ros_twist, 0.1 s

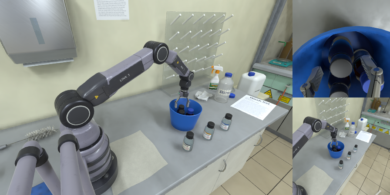R 565 98 111, 0 0 -100, 93 -37 0, 62. Camera 24 -421 591, 42 75 -51, 87 -49 0

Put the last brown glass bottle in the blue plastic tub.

twist: {linear: {x: 0.000, y: 0.000, z: 0.020}, angular: {x: 0.00, y: 0.00, z: 0.00}}
gripper: {position: 0.062}
